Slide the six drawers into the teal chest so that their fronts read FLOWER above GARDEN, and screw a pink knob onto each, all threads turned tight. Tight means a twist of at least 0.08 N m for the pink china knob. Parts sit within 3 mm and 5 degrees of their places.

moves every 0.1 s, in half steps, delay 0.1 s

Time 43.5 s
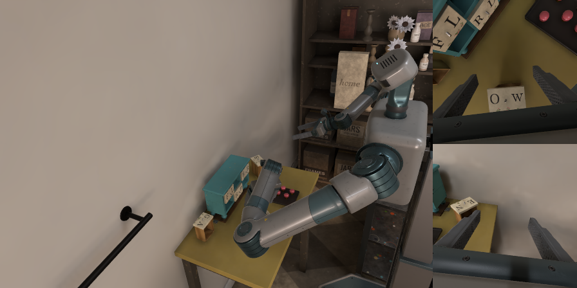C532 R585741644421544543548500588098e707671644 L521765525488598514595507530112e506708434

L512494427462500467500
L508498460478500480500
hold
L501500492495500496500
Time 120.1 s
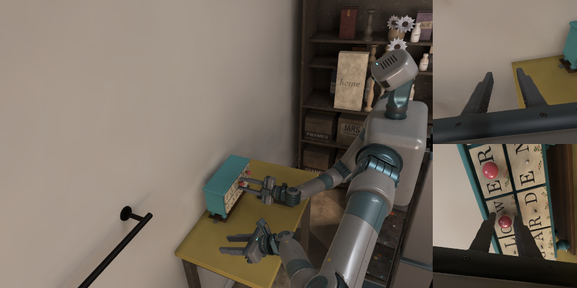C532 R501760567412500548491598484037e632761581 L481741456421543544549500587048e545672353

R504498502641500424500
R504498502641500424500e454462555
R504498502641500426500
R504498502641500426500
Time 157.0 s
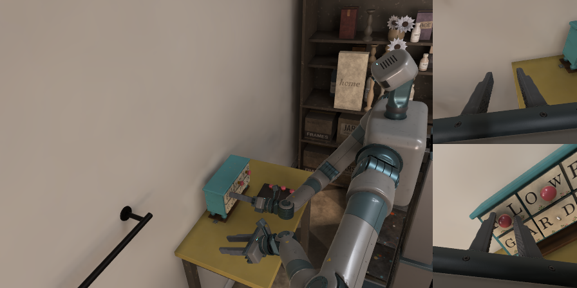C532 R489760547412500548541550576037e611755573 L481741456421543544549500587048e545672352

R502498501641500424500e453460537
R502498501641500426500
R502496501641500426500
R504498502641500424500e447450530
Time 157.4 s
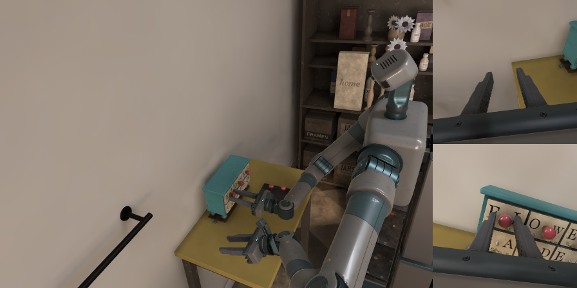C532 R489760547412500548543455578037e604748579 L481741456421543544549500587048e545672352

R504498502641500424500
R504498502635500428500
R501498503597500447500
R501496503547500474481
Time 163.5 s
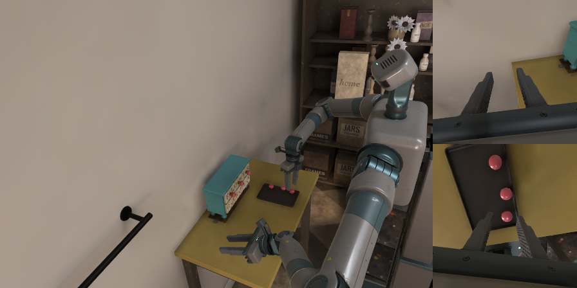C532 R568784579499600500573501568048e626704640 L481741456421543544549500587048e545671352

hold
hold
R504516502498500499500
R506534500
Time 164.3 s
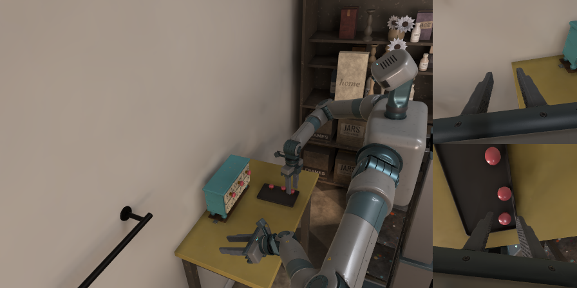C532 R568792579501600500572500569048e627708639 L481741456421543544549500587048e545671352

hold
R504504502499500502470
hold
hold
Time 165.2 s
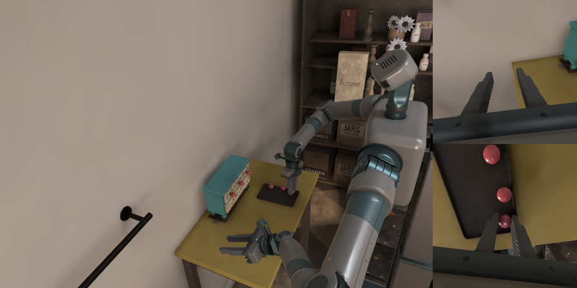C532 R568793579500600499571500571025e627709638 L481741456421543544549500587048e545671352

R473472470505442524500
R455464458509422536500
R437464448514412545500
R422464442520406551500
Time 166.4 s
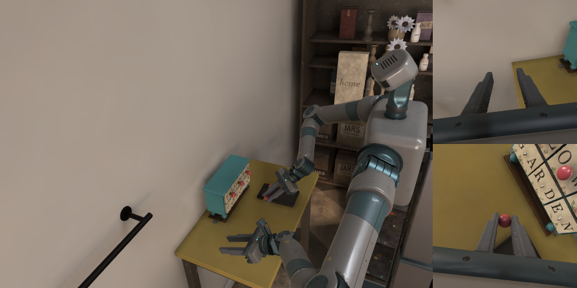C532 R526780555426566510465449579025e604711625 L481741456421543544549500587048e545671352

R380480455597474548500
R389482459604486540500
R398484465607496535500
R411484470606504526500
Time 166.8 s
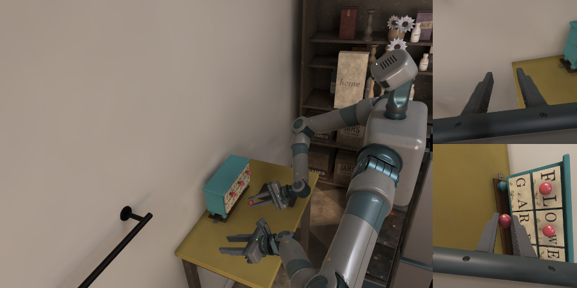C532 R507778549411536529474409533025e585715603 L481741456421544544549500587048e545671352

R424484475602510520500
R442486483589514515500
R459488490572514510500
R475492498549510507500
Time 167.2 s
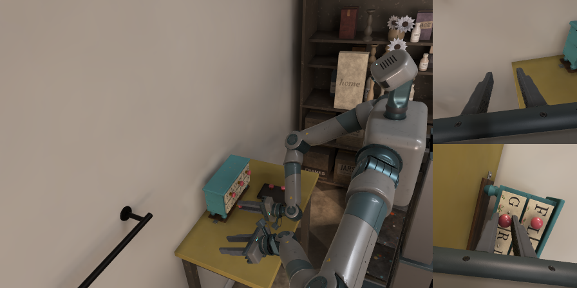C532 R495776545411508545484403484025e575719579 L481741456421544544549500587048e545672352

R488494502529506503500
hold
hold
R501498503
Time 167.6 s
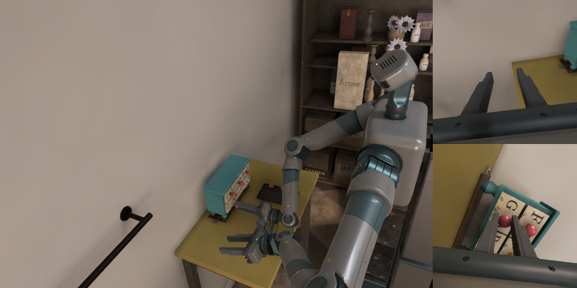C532 R493776545412501548484405472025e574720574 L481741456421543544549500587048e545672352

hold
R502498501
hold
R502498501
R499498502502500501500
R494498504
R491498505
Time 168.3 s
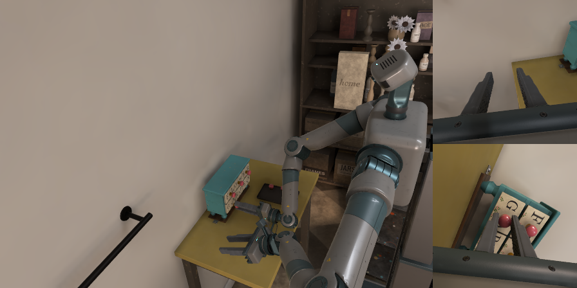C532 R493776545412500548484405471025e574720574 L481741456421543544549500587048e545672352

R491498507
R491498507
R490498509
hold
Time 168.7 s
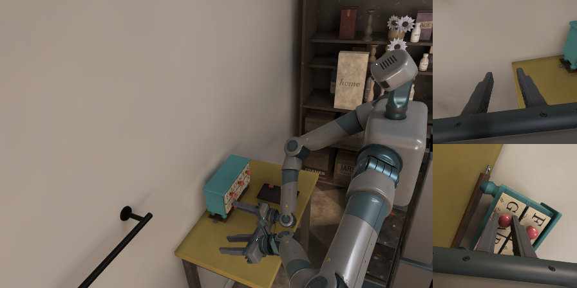C532 R491776546412500548484406471025e574720574 L481741456421543544549500587048e545672352

hold
hold
R499498502455500525500
R499498502411500548500
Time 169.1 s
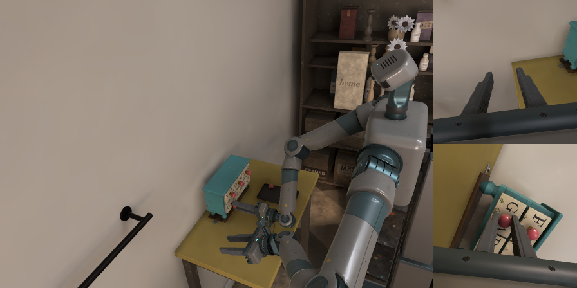C532 R490776547412500548486404475025e574720574 L481741456421543544549500587048e545672352

R499498502376500566500
R500498504365500572500e550556520
R500498504359500574500
R500498504359500576500
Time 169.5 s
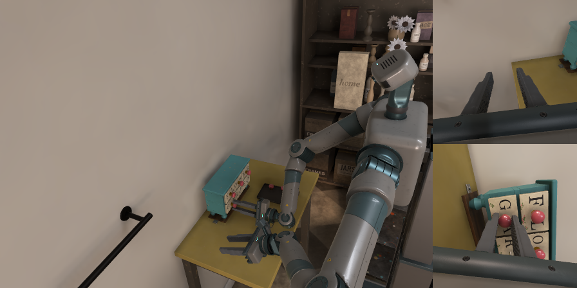C532 R490776546412500547523413543025e582729578 L481741456421543544549500587048e545672352

R500498504357500575500
R500498504357500575500e551554501
R500498504357500575500
R500498504357502575500
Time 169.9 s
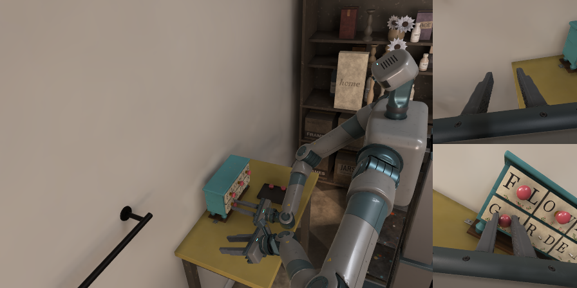C532 R490776546412500547547483587025e591738579 L481741456421543544549500587048e545672352

R500498504357500575500e548546489
R500498504358500574500
R500498504359500574500
R500498504359500574500e542538481
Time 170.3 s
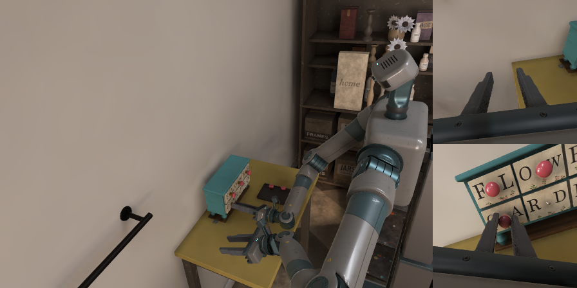C532 R490776547412500547535566566025e599746577 L481741456421543544549500587048e545672352

R500498504359500576500
R500498504357500575500
R500498504357500575500e536532476
R500498504365500570500
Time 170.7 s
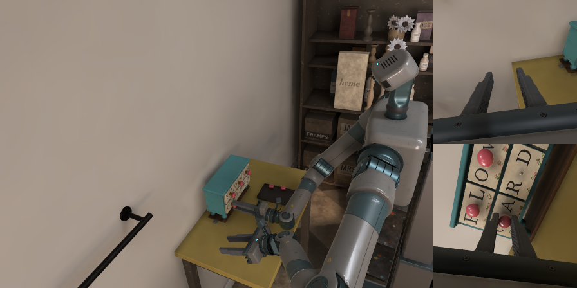C532 R490776547412499547492599487025e606752574 L481741456421543544549500587048e545672353

R500498504402500551500
R500498504451500525512
R500498504520500489500
R502498501578500458500e473480513
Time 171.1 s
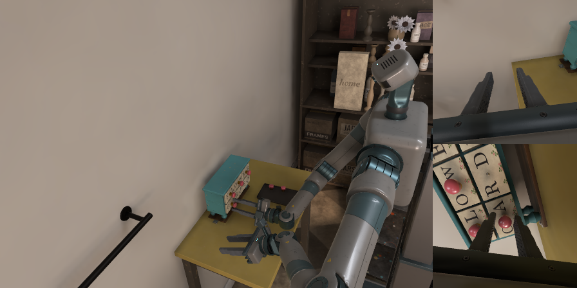C532 R490776547412500548478590461037e609754572 L481741456421543544549500587048e545672353

R503498497616500437500
R503498497635500430500
R503498499641500426500e454464518
R502498501641500426500
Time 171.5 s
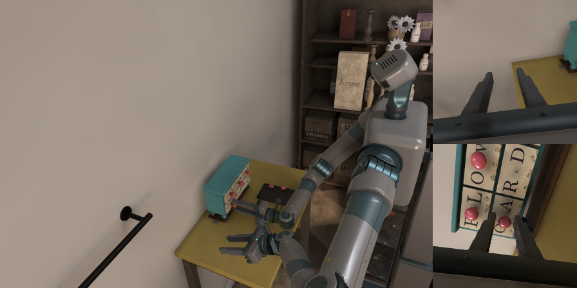C532 R490776547412500547514595527037e603749575 L481741456421543544549500587048e545672353

R503496503641502426500
R503498503641502426500e450458512
R502496501643500425500
R502496501643500425500
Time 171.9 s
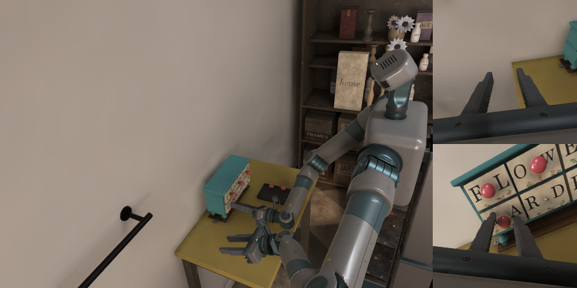C532 R490776547412500548544537582037e596743578 L481741456421543544549500587048e545672352

R502498501641500424500e446450504
R502498501641500426500
R504498502641502426500
R504498502641502426500e444444490
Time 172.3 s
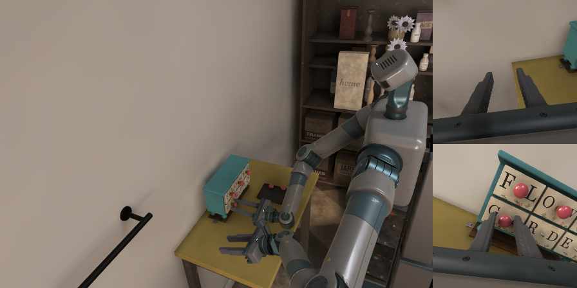C532 R490776547412499547541451576037e588735579 L481741456421543544549500587048e545672352

R502498501641502424500
R502496501641500424500
R502498501641500424500
R503498503635500430500
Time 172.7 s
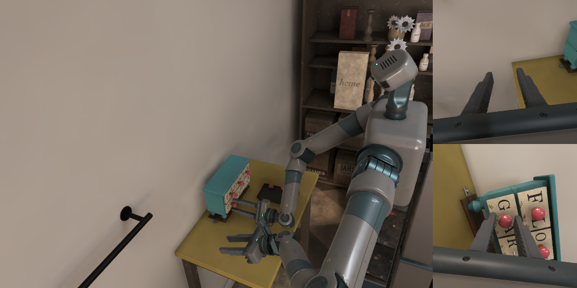C532 R490776547412500547508401514037e579726577 L481741456421543544549500587048e545672352

R503498503597502447500
R503496503547502474481
R502496501478502511500e503506497
R501498503421500541500
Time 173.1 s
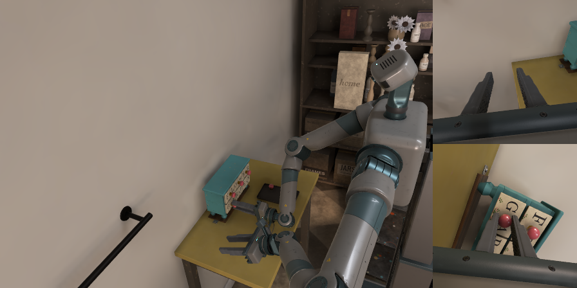C532 R490776547412500548488403478025e575721575 L481741456421543544549500587048e545672352

R501498503382500562500
R501498503365500572492
R501498503359500574500
R501498503359500574500e553556509
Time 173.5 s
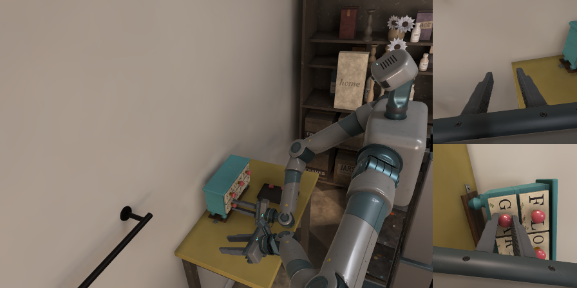C532 R490776547412500548524413544025e583730578 L481741456421543544549500587048e545672352

R501498503359500574500
R501498503359500576500
R501498503359500576500e549550496
R501498503359500576500
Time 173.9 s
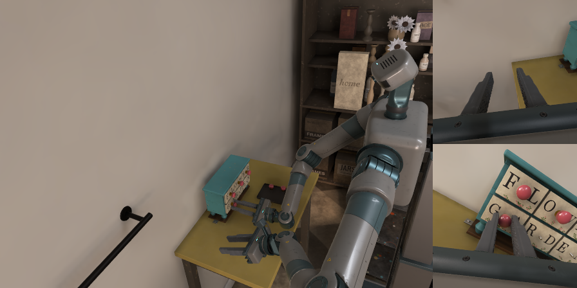C532 R490776547412500548547484587025e591739579 L481741456421543544549500587048e545672352

R501498503359500576500
R501498503359500576500e545542486
R501498503359500574500
R501498503359500574500
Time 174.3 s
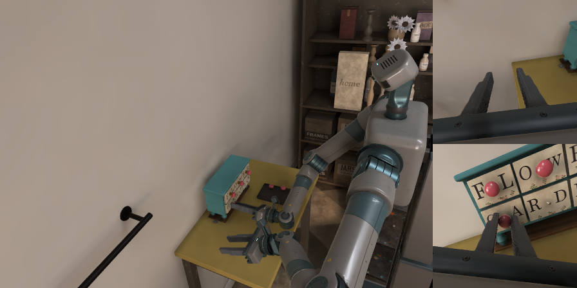C532 R490776547412500547535566566025e599746577 L481741456421543544549500587048e545672352

R501498503359500574500e539536479
R501498503359500576500
R501498503357500575500
R501498503365500570500e532526474
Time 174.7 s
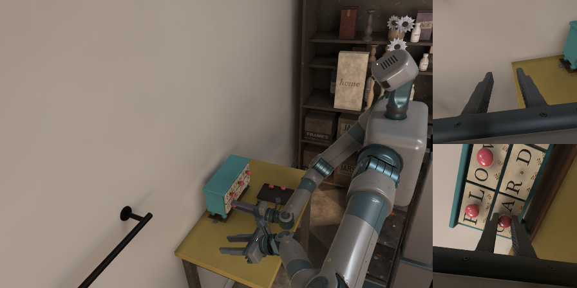C532 R490776547412499547498600497025e606752573 L481741456421543544549500587048e545672352

R501498503402500551500
R501498503443500529500
hold
hold
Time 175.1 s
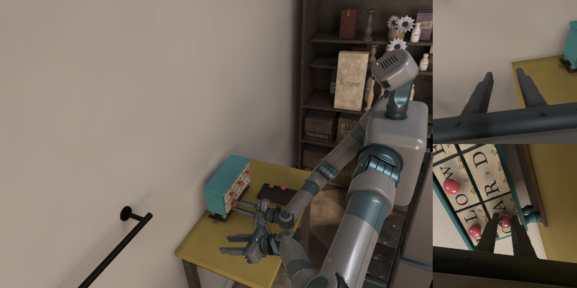C532 R490776547412499548476586456025e609754571 L481741456421543544549500587048e545672353

hold
hold
R501498503545500475512
R504498502589500452500e472480515
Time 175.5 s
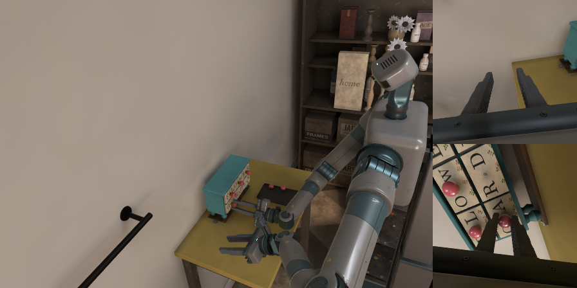C532 R489776547412500548480591464037e609754571 L481741456421543544549500587048e545672353

R504498500624500434500
R504498500635500428500e457468521
R503498499641500426500
R502498501641500426500
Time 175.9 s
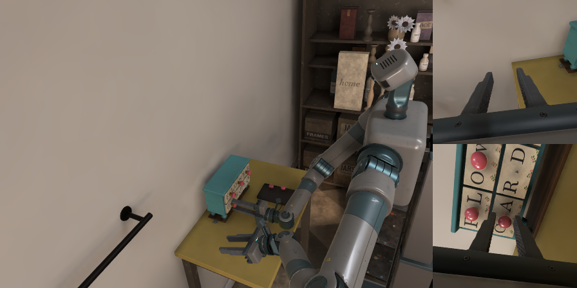C532 R490776547412500548514595527037e603749575 L481741456421543544549500587048e545672353

R502498501641500426500e453460515
R504498502641500426500
R504498502642500426500
R504498502643500425500e448454507
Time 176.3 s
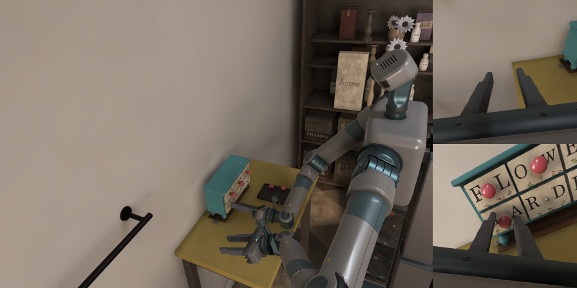C532 R490776547412500547544537582037e596743578 L481741456421543544549500587048e545672353

R502498501643502425500
R502496501641502426500e442446500
R502498501641502426500
R501496503641500426500
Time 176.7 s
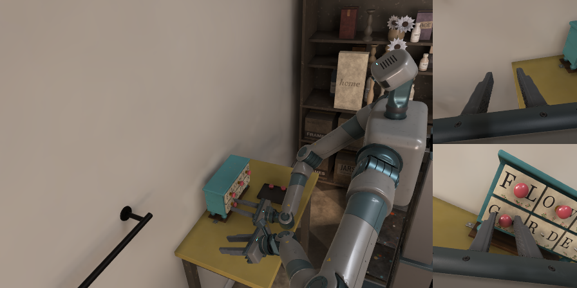C532 R490776547412499548539441571037e588735579 L481741456421543544549500587048e545672352

R502498501641500424500
R503498503641502424500e444440484
R504498502641502424500
R502496501633502429500
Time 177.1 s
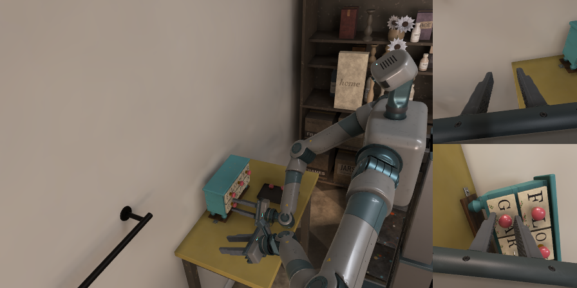C532 R490776547412499547508401514037e579726577 L481741456421543544549500587048e545672352

R502496501597502447500
R503496503547502474481
R501498503478500511500
R501498503421500541500
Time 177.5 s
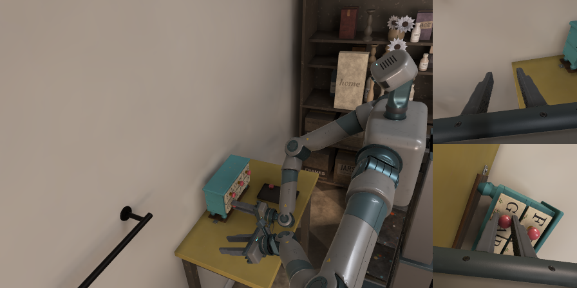C532 R490776547412500548488403478025e575722575 L481741456421543544549500587048e545672352

R501498503382500562500
R501498503365500570492e549554518
R503498503359500574500
R501498503359500574500
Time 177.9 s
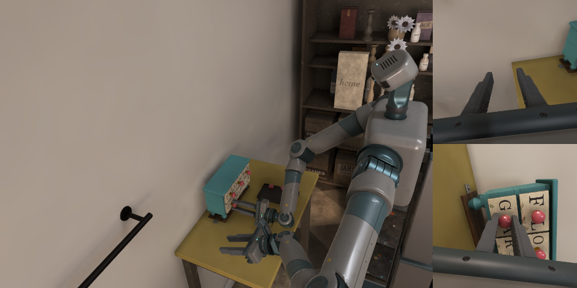C532 R490776547412500548524413543025e583730578 L481741456421543544549500587048e545672352

R501498503359500576500e552554504
R501500503359500576500
R501500503359500576500
R501500503359500574500e549548492
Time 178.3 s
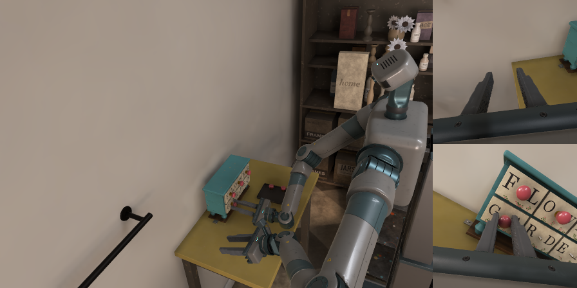C532 R489776547412500548547484587025e591739578 L481741456421543544549500587048e545672352

R501500503359500574500
R501500503358500574500e544540488
R501500503358500574500
R501500503358500574500
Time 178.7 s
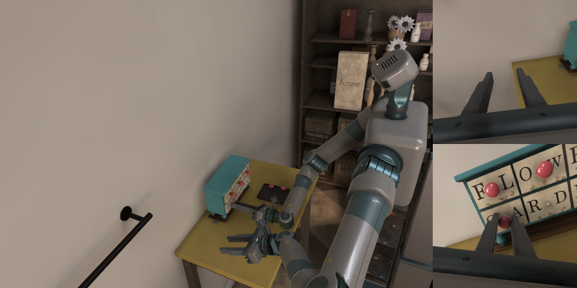C532 R490776547412500548532574559025e599746577 L481741456421543544549500587048e545672352

R501500503357500575500e541536478
R501500503357500575500
R501498503357500575500e533528477
R501498503365500570500
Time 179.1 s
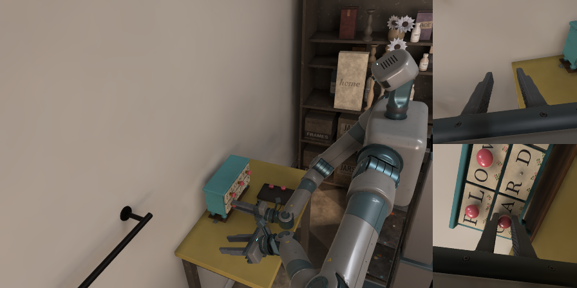C532 R490776547412500548492599487025e606752573 L481741456421543544549500587048e545672353

R501498503402500551500
R501498503451500525512
R502498501522500489500
R502498501579500459500e475482514
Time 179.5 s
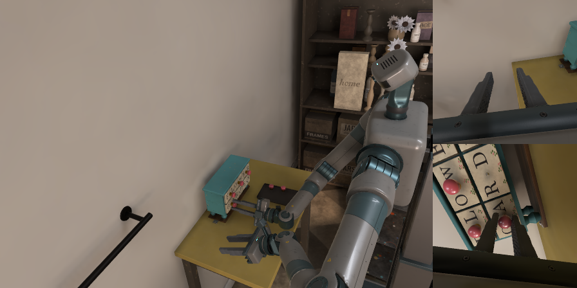C532 R489776548412500548481592466037e609754571 L481741456421543544549500587048e545672353

R503498499618500438500
R503496499633500429500e459468522
R503496499639500425500
R504498500641500424500e454462518
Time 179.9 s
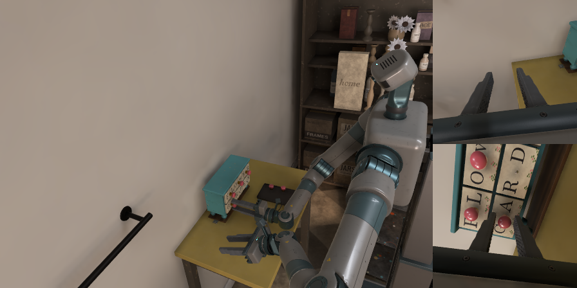C532 R489776547412500548514595527037e604750575 L481741456421543544549500587048e545672353

R504498502641500424500
R502498501642500426500
R502498501641500426500e448456511
R502498501641500426500
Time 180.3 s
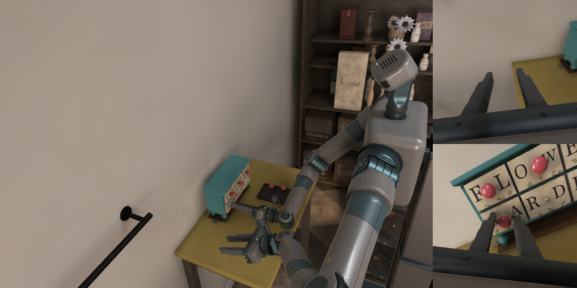C532 R490776547412500547544536582037e597744578 L481741456421543544549500587048e545672353

R502496501641500426500
R504496502643500425500e445448501
R504498502643502425500
R503498503643502425500
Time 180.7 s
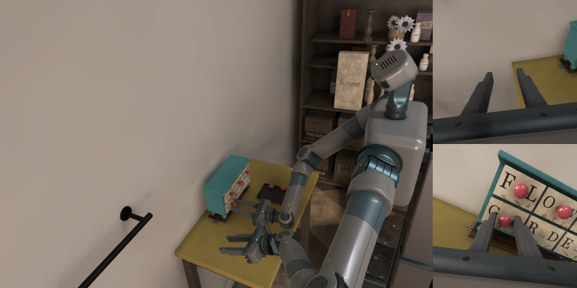C532 R490776547412499547539441571037e588735579 L481741456421543544549500587048e545672352

R502498501641502426500e445444486
R501498503641500426500
R501496503641500426500
R503498503633502427500
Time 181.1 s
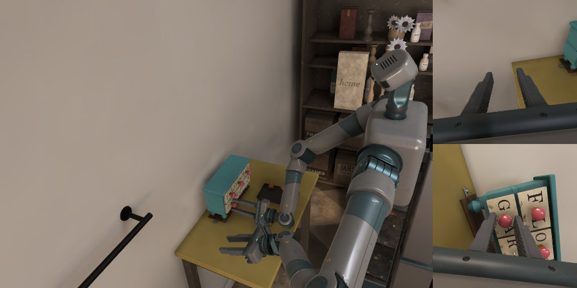C532 R489776547412499547503400504037e580727577 L481741456421543544549500587048e545672352

R504496502597502447500
hold
hold
R502498501506500496500
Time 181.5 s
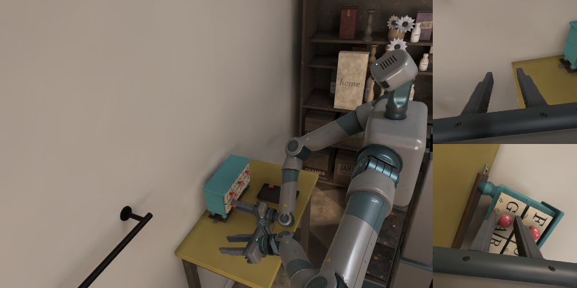C532 R490776547412500548485405472037e575721575 L481741456421543544549500587048e545672352

hold
hold
hold
hold
R502498501456500523481
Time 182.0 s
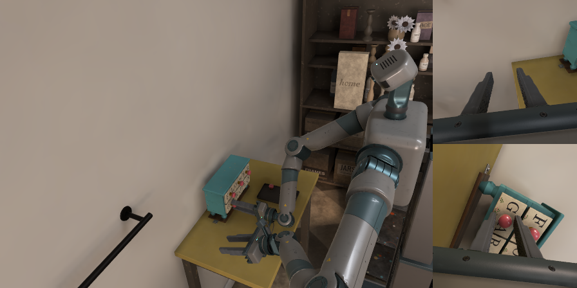C532 R489776547412500547485405471037e575721575 L481741456421543544549500587048e545672352

R502498501412500546500e530536512
R501498503378500567500
R503498503365500572500
R503498503359500574492
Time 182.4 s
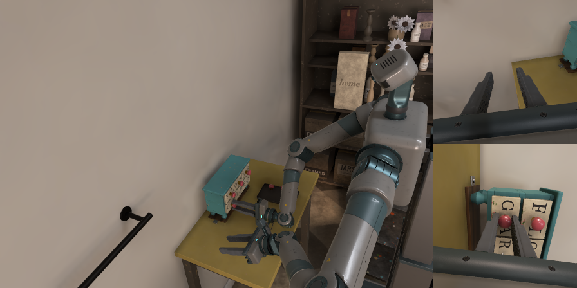C532 R489776547412500548519408535025e581728577 L481741456421543544549500587048e545672352

R503498503359500574500e551554508
R501498503359500576500
R501498503359500574500
R501498503359500576500e550550494
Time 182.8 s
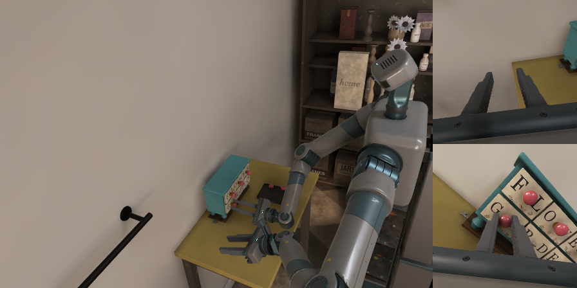C532 R489776547412500548546473585025e590737579 L481741456421543544549500587048e545672352

R501498503359500574500
R501498503359500576500
R501498503357500575500e545542486
R501498503357500575500
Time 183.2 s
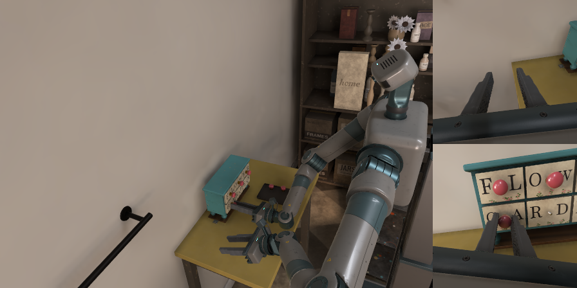C532 R489776547412500548542548577025e598745577 L481741456421543544549500587048e545672352

R501498503358500574500
R501498503359500574500e539534479
R501498503359500574500
R501498503359500576500e534528475
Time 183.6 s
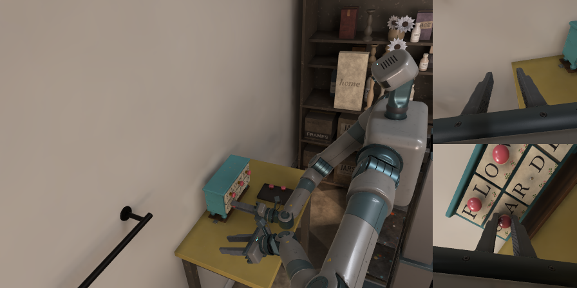C532 R489776547412500548503600506025e605751574 L481741456421543544549500587048e545672352

R501498503365500572500
R501498503401500552500
R501498503451500525512
R501498503520500489500e490494504
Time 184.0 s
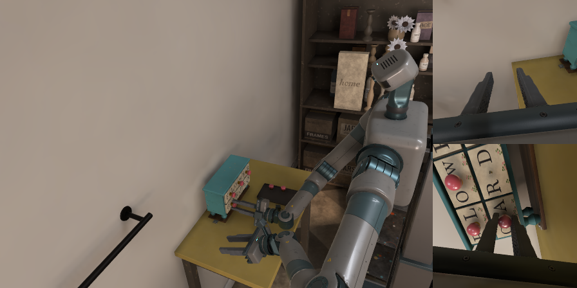C532 R489776547412499548477588459037e609754571 L481741456421543544549500587048e545672353

R504498500578500458500
R504498500618500438500e466474521
R505498498635500430500
R504498502641500426500e455464520
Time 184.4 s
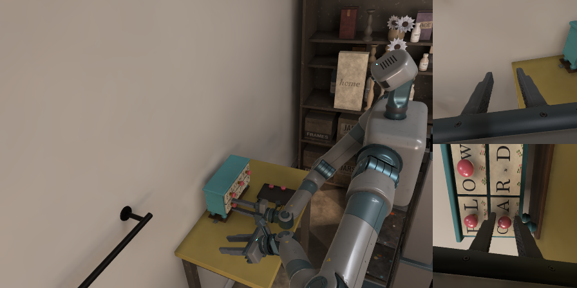C532 R489776547412499547504600508037e605751574 L481741456421543544549500587048e545672353

R504498502641502426500
R502498501641502424500
R502498501641500424500e451458515
R502498501641500424500
